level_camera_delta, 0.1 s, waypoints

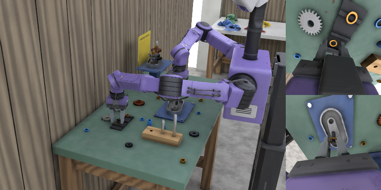R 193 694 1554, 0 100 0, -92 0 39, 23. L -106 777 1397, 0 100 0, 98 0 -20, 37. Base. Camera 807, 1 42 91, 100 -2 0

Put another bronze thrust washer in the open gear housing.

R501533501499500500498 L500508500500499500500
